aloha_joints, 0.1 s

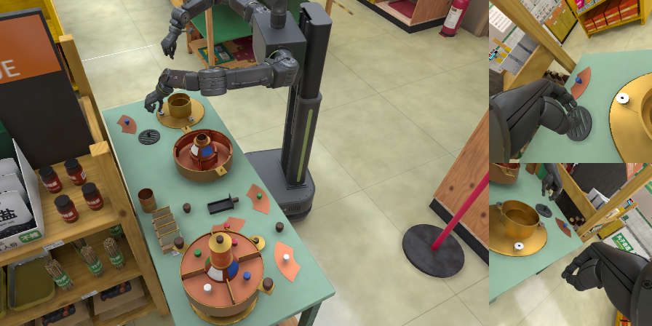R joints 106 73 -111 110 93 -46 -1, 507 -281 172, 0 0 -100, 80 60 0, 0, tips 8 39 101, 18 38 104, 5 37 58, -8 34 51, -18 33 46. L joints 103 23 -121 92 63 -47 74, 600 53 117, -1 1 -100, -98 20 1, 18, tips 12 -25 104, 20 -55 105, 5 -55 105, -8 -34 55, -18 -33 49. Torso joints 664. Base. Camera 453 1388 1170, -13 -66 -74, -98 18 1
[1.795, 0.403, -2.105, 1.597, 1.097, -0.823, 1.291, 0.22, 0.012, -0.025, 0.104, 0.020, -0.055, 0.105, 0.005, -0.055, 0.105, -0.008, -0.034, 0.055, -0.018, -0.033, 0.049, 1.844, 1.271, -1.935, 1.924, 1.615, -0.803, -0.016, 0.00, 0.008, 0.039, 0.101, 0.018, 0.038, 0.104, 0.005, 0.037, 0.058, -0.008, 0.034, 0.051, -0.018, 0.033, 0.046, 0.664, 0.000, 0.000, 0.000]

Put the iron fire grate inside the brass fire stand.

[1.714, 0.434, -2.129, 1.424, 1.190, -0.632, 0.989, 0.28, 0.012, -0.021, 0.104, 0.020, -0.056, 0.105, 0.005, -0.056, 0.105, -0.008, -0.034, 0.055, -0.018, -0.033, 0.049, 1.843, 1.272, -1.935, 1.924, 1.615, -0.803, -0.017, 0.00, 0.010, 0.039, 0.102, 0.018, 0.039, 0.104, 0.005, 0.037, 0.058, -0.008, 0.034, 0.052, -0.018, 0.033, 0.047, 0.664, 0.000, 0.000, 0.000]
